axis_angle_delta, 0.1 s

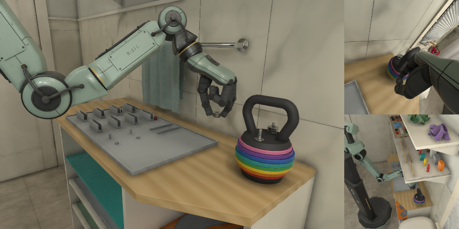R 309 -555 168, 9 -3 -100, -25 -97 0, 11, tips 20 34 148, 21 76 150, 8 53 78, -13 50 70. Base. Camera -331 -515 345, 95 13 -29, 14 -99 1

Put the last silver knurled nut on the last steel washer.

position: -5.1 -5.1 1.1; rotation: 0.03 0.04 -1.00 9.5; gripper: 0.0; thumb: 0.1 1.1 -0.3; index: 0.2 -1.2 -0.3; middle: 0.0 0.1 -0.2; ring: 0.0 0.1 -0.2
base: 0.0 0.0 0.0
